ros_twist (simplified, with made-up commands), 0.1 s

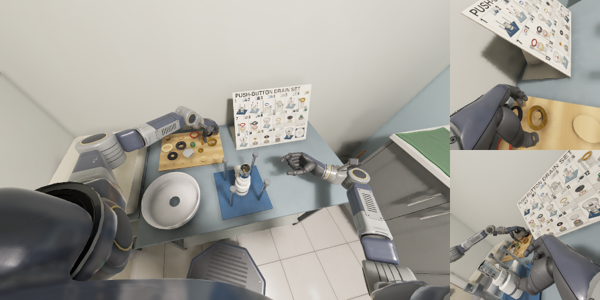R 477 -149 151, -42 90 -14, 90 43 0, 28, tips 15 17 124, 15 76 125, 7 44 74, -10 40 66, -22 39 59. L 643 224 62, 0 0 -100, -91 41 0, 68, tips 15 -5 124, 24 -88 126, 6 -88 126, -10 -40 66, -21 -39 60. Base. Head 13 52. Camera 108 17 664, 60 14 -79, 23 -97 0

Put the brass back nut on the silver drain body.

right_twist: {linear: {x: 0.000, y: 0.000, z: 0.000}, angular: {x: 0.00, y: 0.00, z: 0.00}}
right_gripper: {position: 0.027}
right_thumb: {thumb_x: 0.000, thumb_y: 0.000, thumb_z: 0.000}
right_index: {index_x: 0.000, index_y: 0.000, index_z: 0.000}
right_middle: {middle_x: 0.000, middle_y: 0.000, middle_z: 0.000}
right_ring: {ring_x: 0.000, ring_y: 0.000, ring_z: 0.000}
right_little: {little_x: 0.000, little_y: 0.000, little_z: 0.000}
left_twist: {linear: {x: 0.001, y: 0.001, z: -0.006}, angular: {x: 0.00, y: 0.00, z: 0.00}}
left_gripper: {position: 0.068}
left_thumb: {thumb_x: 0.000, thumb_y: 0.000, thumb_z: 0.000}
left_index: {index_x: 0.000, index_y: 0.000, index_z: 0.000}
left_middle: {middle_x: 0.000, middle_y: 0.000, middle_z: 0.000}
left_ring: {ring_x: 0.000, ring_y: 0.000, ring_z: 0.000}
left_little: {little_x: 0.000, little_y: 0.000, little_z: 0.000}
cmd_vel: {linear: {x: 0.000, y: 0.000}, angular: {z: 0.00}}
head: {pan: 0.00, tilt: 0.00}
